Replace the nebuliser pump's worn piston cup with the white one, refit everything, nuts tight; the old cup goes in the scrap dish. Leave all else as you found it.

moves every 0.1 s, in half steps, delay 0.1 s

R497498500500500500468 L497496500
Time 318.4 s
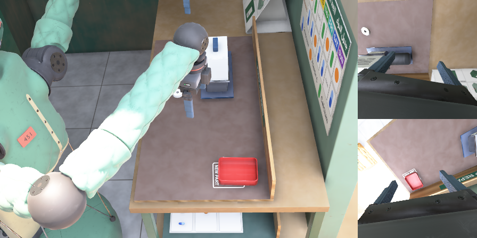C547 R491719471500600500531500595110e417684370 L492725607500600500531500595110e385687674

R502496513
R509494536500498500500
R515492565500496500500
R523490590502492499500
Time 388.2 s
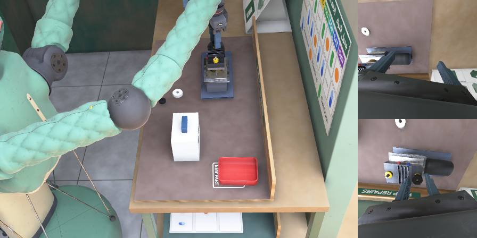C547 R510737559500600499483501598037e444704453 L491725607500600500531500595110e385686674

R499496498502612499500
R496496498500612500500
R496496498500612500500
R496496498500614500500
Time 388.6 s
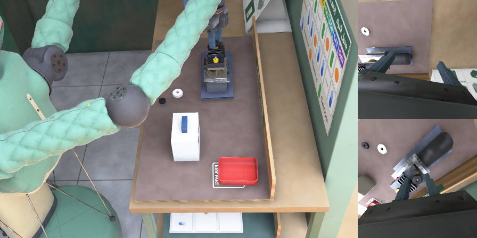C547 R510737559500600500559500580037e443701452 L492725607500600500531500595110e385686674

R498496497500614500500e494488519
R498496497500616500500
R496496498500614500500
R497498500500614500500
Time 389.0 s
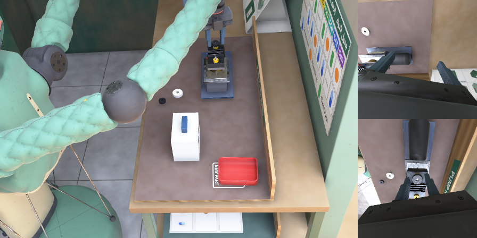C547 R510737559500600500599500512037e442696453 L492725607500600500531500595110e385686674

R497496500500614497500
R496496498499616498500
R496496498500616500500
R497496500500616500500
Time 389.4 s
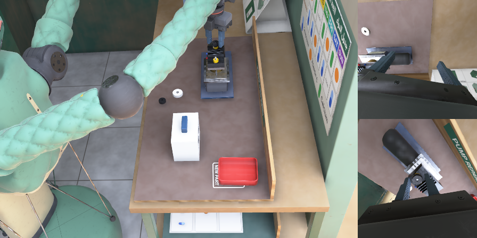C547 R510737559500600499576500436037e440693453 L492725607500600500531500595110e385686674

R498496497500614500500
R496496498500610500500
R496496498502608499500e498500521
R497496500499606498500
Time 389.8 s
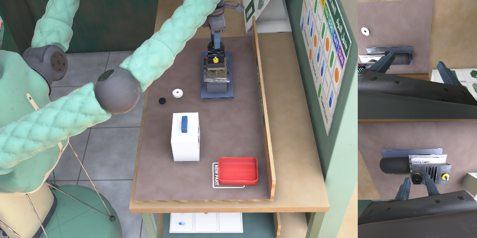C547 R510737559499600500507500400037e438688454 L492725607500600500531500595110e385686674

R498498497500610500500
R497496500500614500500
R496496498500614500500
R496496498500614500500
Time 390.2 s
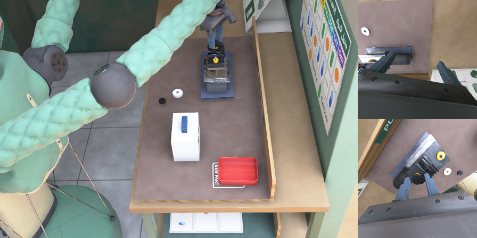C547 R510737559500600500434500425037e437684455 L492725607500600500531500595110e385686674

R496496498500614500500
R497496500500610500500e494496529
R497498500500606500500e502510523
R499498498500576500500
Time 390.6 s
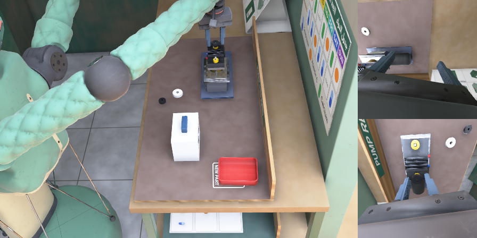C547 R510737559500600500400500496037e434679457 L491725607500600500531500595110e385686674

R498498497500536500500
R496496498
R494496499500500500463
R496496498500500500500
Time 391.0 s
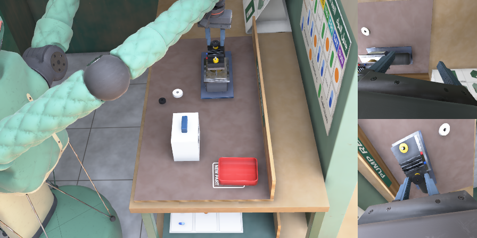C547 R510737559500600500402500521037e433679457 L492725607500600500531500595110e385686674

hold
hold
hold
R497498500500472500500
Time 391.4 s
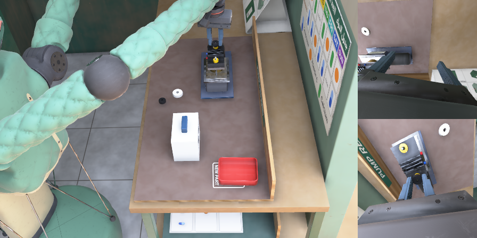C547 R510737559499600500402499522025e433679457 L492725607500600500531500595110e385686674

R497498500500426500500
R497498500500394500500
R496498498502386499500
R496498498502382499500
